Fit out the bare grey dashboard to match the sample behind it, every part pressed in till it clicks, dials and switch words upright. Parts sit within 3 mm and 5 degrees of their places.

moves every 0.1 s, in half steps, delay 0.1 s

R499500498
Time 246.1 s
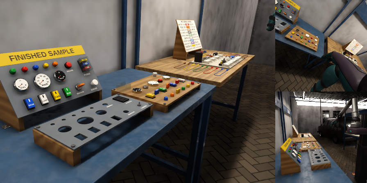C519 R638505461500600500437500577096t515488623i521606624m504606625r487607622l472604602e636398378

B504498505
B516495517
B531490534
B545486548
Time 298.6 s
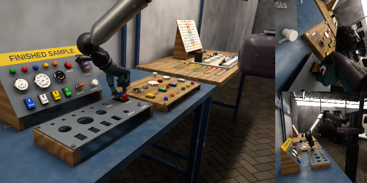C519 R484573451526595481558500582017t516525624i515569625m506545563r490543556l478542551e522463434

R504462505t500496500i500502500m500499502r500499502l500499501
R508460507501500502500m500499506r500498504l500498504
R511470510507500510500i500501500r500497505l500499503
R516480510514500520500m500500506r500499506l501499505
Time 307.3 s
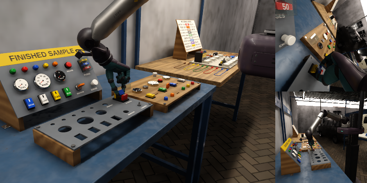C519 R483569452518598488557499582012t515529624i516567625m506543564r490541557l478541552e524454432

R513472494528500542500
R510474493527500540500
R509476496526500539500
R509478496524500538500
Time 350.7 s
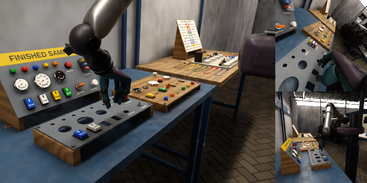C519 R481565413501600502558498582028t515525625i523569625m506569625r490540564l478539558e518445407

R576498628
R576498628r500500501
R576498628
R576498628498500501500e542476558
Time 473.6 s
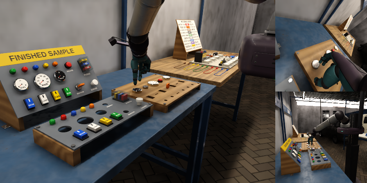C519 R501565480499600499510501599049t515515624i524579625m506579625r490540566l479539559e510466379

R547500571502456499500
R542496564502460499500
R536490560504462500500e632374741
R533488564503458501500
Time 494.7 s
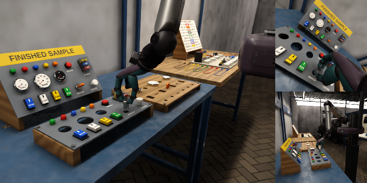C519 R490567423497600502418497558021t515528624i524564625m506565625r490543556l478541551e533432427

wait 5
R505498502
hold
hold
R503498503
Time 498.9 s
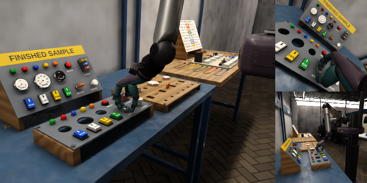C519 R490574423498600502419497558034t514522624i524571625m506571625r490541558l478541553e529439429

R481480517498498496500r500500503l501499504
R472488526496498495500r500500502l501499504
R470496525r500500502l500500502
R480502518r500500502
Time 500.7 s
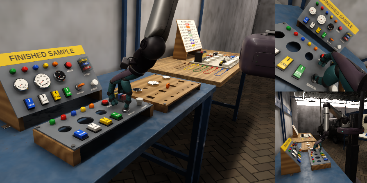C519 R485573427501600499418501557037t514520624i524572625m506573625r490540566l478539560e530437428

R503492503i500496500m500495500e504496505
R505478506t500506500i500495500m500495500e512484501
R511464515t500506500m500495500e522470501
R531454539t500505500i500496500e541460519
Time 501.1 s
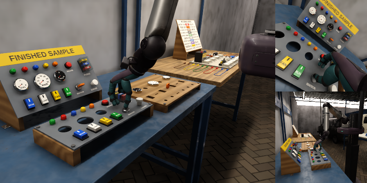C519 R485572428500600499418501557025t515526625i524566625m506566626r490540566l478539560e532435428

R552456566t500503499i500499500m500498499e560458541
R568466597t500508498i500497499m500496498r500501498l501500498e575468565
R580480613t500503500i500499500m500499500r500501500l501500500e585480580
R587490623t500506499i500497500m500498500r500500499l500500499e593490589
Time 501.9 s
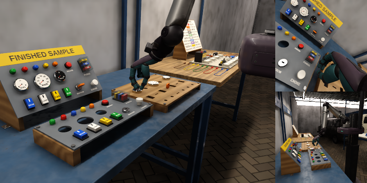C519 R505565457500600500418500557011t516535623i523561625m506561624r490540564l479539558e558429450

R590500626r500500501e624512569
R591498628e629516562
R591498628e633522556
R591500628e634528549
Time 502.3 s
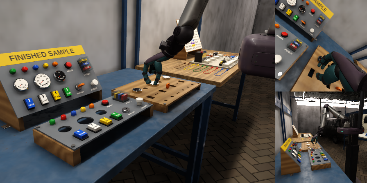C519 R519565477500600500418500557018t515530625i524563625m506563625r490540566l478539560e577431460

R590506626e634540544
R586520621e627556543
R578538609e617574544
R559556581e582580540
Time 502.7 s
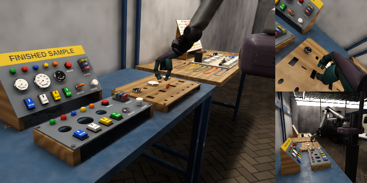C519 R532567496500600500418500557018t515530625i524563625m506563625r490540566l478539560e597439466

R538566549e549578535
R516556521e518560525
R507540506e503540516
R503522501e497518508
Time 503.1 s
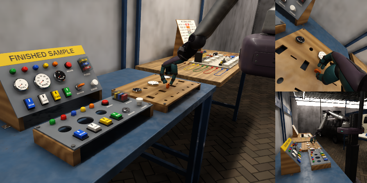C519 R538576504500600500418500557018t515530625i524563625m506563625r490540566l478539560e603449471

Re495510504
hold
hold
hold
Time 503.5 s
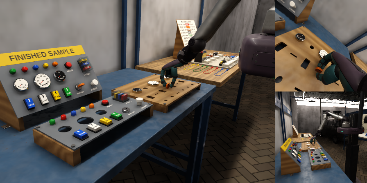C519 R538578505500600500418500557018t515530625i524563625m506563625r490540566l478539560e603450471

hold
hold
R500498496
R499498494
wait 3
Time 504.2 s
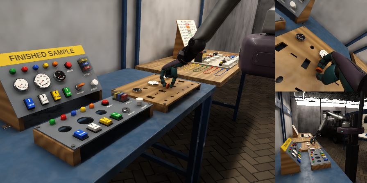C519 R538578504500600500418500557018t515530625i524563625m506563625r490540566l478539560e602450471

hold
Rt500506500i500496500m500495500
hold
Rt500506500i500496500m500495500
Rt500505500i500496500m500495500
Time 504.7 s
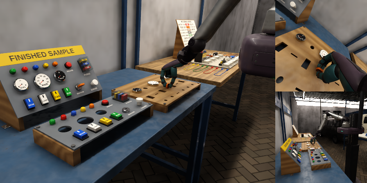C519 R538578504500600500418500557009t515535625i524560625m506559625r490540566l478539560e602450471

Rt500505500i500496500m500495500
Rt500505500i500495500m500495500
Rt500504499i500499500m500498499
Rt501511496i499497498m500496497r500500498l501500499
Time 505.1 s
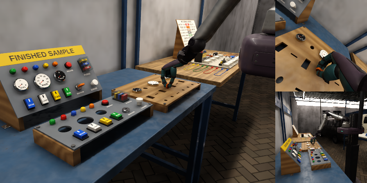C519 R538578504499600500418500557004t515537626i524557626m506555626r490540566l478539560e602450471

Rt502517493i498494497m499493495r500500497l501500497
Rt502518493i498492497m499491496
R499496498i498491497m499491496r500500497l501500497
R499492498r500500497
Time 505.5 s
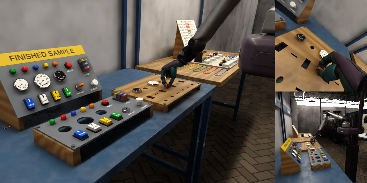C519 R538578504500600500418500557002t515539624i523557625m506555625r490540563l479539557e602450471

R501486497l500500498
R501478497r500500497l500500498
R501466497
R501456497t501517494r500501497l500501498
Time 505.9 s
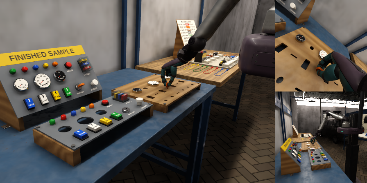C519 R538575504500600500418500557002t515539624i523557625m506555625r490540559l479539554e603448470

R499442492
R493428485
R481422463r499501498l500501498
R461428430
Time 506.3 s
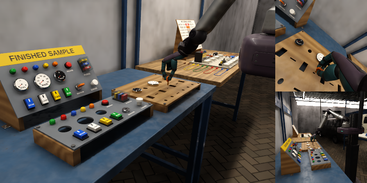C519 R538567503499600500418500558002t515539625i523557625m506555625r490541558l479540553e603442468

R445444402e416422450
R434466383r500502499l500501499e394434451
R430482376e384448452
R429492372e378460450
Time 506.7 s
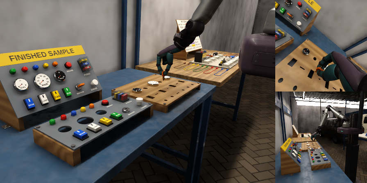C519 R527559487499600500418499557002t515539625i523557625m506555625r490543556l478542551e588428459

R429496372e379468445
R429496372e381476440
R429498372e382480435
R430498369e387486430
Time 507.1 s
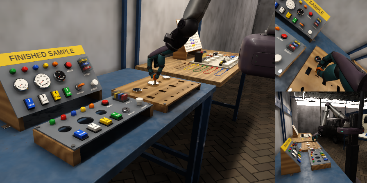C519 R516558467499600500418499557002t515539625i523557625m506555625r490543556l478542550e570424451

R431498371e391490424
R430498369e395492418
R429500372e399496414
R428500370e406498409
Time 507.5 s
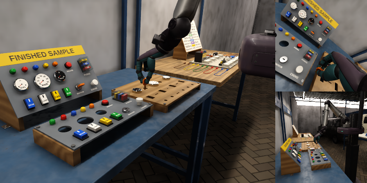C519 R504558448499600500418500557002t515539625i523557625m506555625r490543556l478542550e553422439

R430502374e414502407
R433506377e421508408
R443514394e431516426
R459524424e444526453
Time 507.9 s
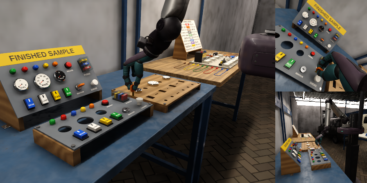C519 R493559429500600500418500557002t515539625i523557625m506555625r490543556l478542550e540423425

R478530455e458530480
R490528478e472528495
R499520492e482522504
Re491512504
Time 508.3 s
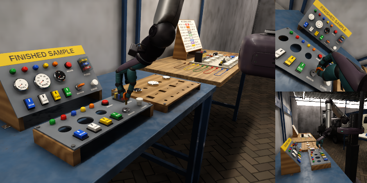C519 R490564423500600500418500558002t515539625i523557625m506555625r490543556l478542550e535427423

R502504499
hold
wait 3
Rt500516494
R504498505
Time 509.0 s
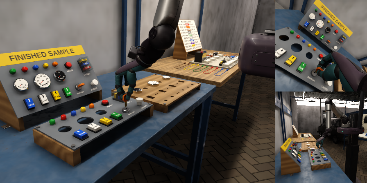C519 R490564423500600500418500557002t515539625i523557625m506555625r490543556l478542550e534428423

hold
hold
hold
hold
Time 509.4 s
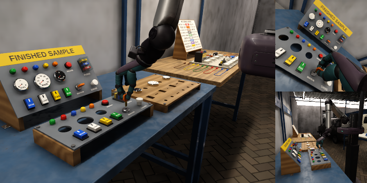C519 R490564423500600500418500557002t514539625i523557625m506555625r490543556l478542550e534428423

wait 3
R506506499501494502500
R505510498502488505500
R505512498
R504510498
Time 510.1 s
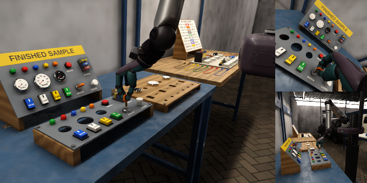C519 R490565423498600501416498555002t514539625i523557625m506555625r490543556l478542550e534430426

R504508498
R504508498
hold
hold
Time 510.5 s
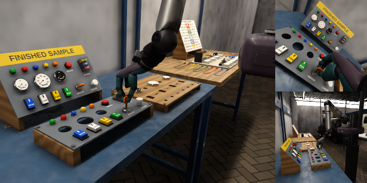C519 R490567423497600501415497553002t514539625i523557625m506555625r490543556l478542550e533431427

R503502501
hold
hold
hold
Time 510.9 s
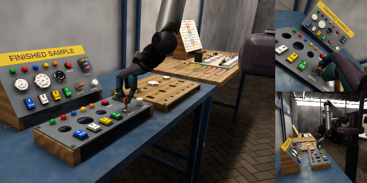C519 R490567423497600501415497553002t514539624i523557625m506556625r490543556l478542550e533432427

hold
R502506499
R502512499
R502520499
R503522501
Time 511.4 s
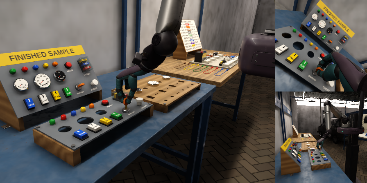C519 R490568423497600501415497553002t514539624i523557625m506555625r490543556l478542550e532433427

R504524500
R503522501
R504520500
R504520500
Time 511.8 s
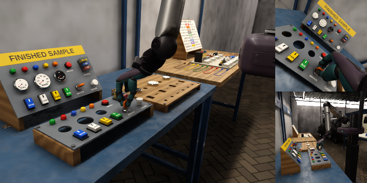C519 R490571423497600501415497553002t514539624i523557625m506555625r490543556l478542550e531436428

hold
hold
hold
R504506500t501513495i499494498m500494497
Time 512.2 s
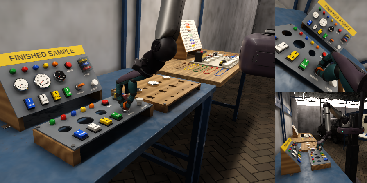C519 R490572423497600501415497553001t514539624i523556625m506555625r490543556l478542550e531436428

R504502500t500504498i500498499m500498499
R504500500t500499500i500501500m500501500
R504498500t500497500i500503500m500503500
R504484500t500495500i500505500m500505500
R505468502t500482500i501518500m500517500r500498504l500498504
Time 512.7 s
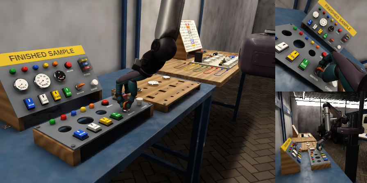C519 R490572423497600501415497553008t514536624i523559625m506558625r490543556l478542550e531436428

R509458511t501474500i500525500m500524500l500499503
R514460526t501480500i500518500r500498507l501498506
R527470560r500500504l501499502
R539482590r500500502l500500502
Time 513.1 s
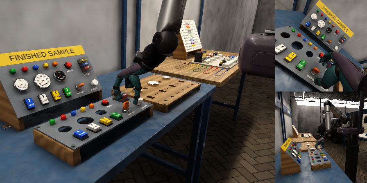C519 R492566426497600501415497553054t515512625i524582625m506582625r490541562l479540556e536430428

R551492617r500500502l500500502e573492583
R557496635
R560498642500502500500r500500502
R563498643r500500502l500500502
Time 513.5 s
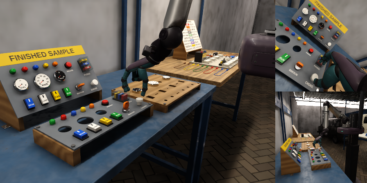C519 R498565443497600501415497553056t515511624i524582625m506582625r490541564l478540558e544429438

R563498643499502498500
R564498645499502498500l501500501
R564498645
R564498645500504500500
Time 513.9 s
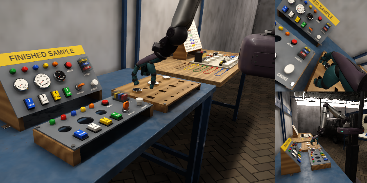C519 R508565465498600501416498554056t515511624i524582625m506582625r490541566l479540559e558430450

R564498645500504500500
R564500645
R564500645
R562498646500502500500
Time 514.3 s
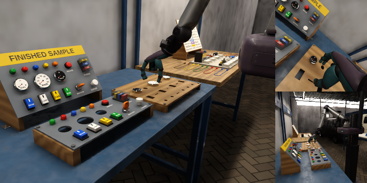C519 R518565490499600500417499555056t515511624i524582625m506582625r490541566l479540559e580435462

R563498643
R563498643499504498500
R563498643
R561498644
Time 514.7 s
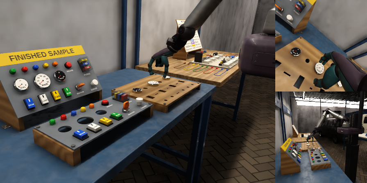C519 R526565509499600500417499556056t515511624i524582625m506582625r490541566l479540559e594441468

R561500644502504499500
R562506641
R559522636
R554542623
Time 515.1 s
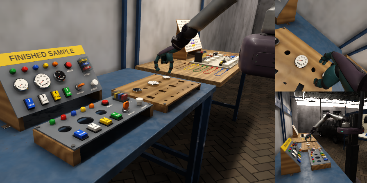C519 R537566534500600500418500557056t515511624i524582625m506582625r490541566l479540559e610459473

R541560589
R526570552
R513560523
R505542506
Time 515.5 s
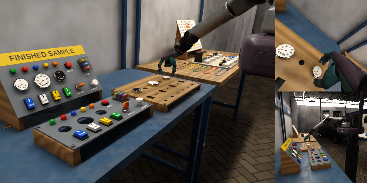C519 R542576546500600500418500558056t515511624i524582625m506582625r490541566l479540559e612474476

R503522501
R501510497
hold
hold
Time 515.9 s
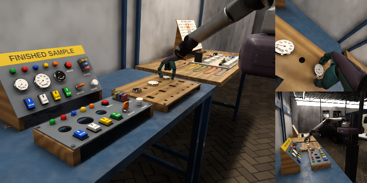C519 R542579547500600500418500558056t515511624i524582625m506582625r490541566l479540559e612477476

hold
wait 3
R498498495
hold
hold
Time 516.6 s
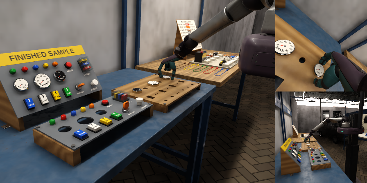C519 R542579546500600500418500558056t515511624i524582625m506582625r490541566l479540559e612477476

R500496496
hold
hold
hold
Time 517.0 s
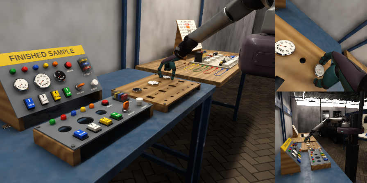C519 R542579546500600500418500558056t515511624i524582625m506582625r490541566l479540559e612477476

Rt500504500i500496500m500497500
Rt500505500i500495500m500495500
Rt500505500i500495500
Rt500504500i500495500m500495500
Rt500504500i500496500m500495500
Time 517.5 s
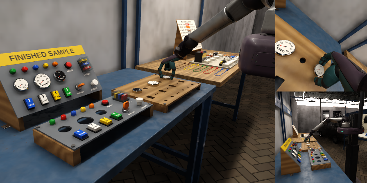C519 R542579546500600500418500558046t515516624i524577625m506578625r490541566l479540559e612477476

Rt500504500i500496500
Rt500499500i500501500m500495500
Rt500507499i500497500m500497499
Rt501517497i499492499m500493498r500500497l500500498
Rt502527493i499487497m500489496
Rr500500497l500500497
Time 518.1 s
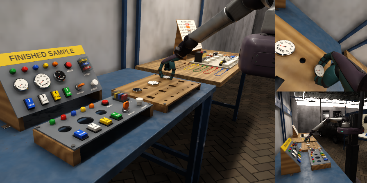C519 R542579546500600500418500558040t515519624i524574625m506574625r490541564l479540558e612477476

R499494498t502526493i499486497m500487496r500500497
R499490498l501501498
R499480498r500500497l501501498
R501470497l500501498
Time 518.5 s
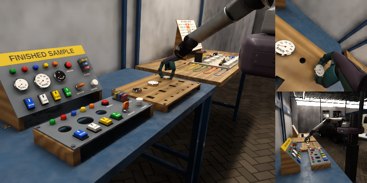C519 R542578546500600500418500558038t515520624i525573625m506574625r490541561l479540555e612476476

R501456497r500501497l500500498
R501442497
R496426486r500501498l500501498
R488412473
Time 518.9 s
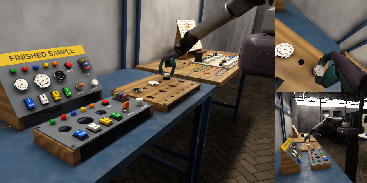C519 R542572546500600500418499558038t515520624i525573625m506574625r490541558l479540553e612470475

R470416443r499501498
R450430413
R435454387
R427474373
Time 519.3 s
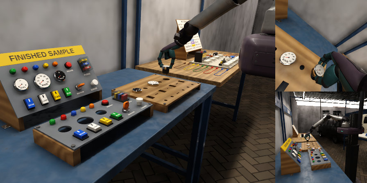C519 R538561540500600501418499558038t515520624i525573625m506574625r490542556l478542552e611458473

R424488367
R424494366
R425496365
R425496365
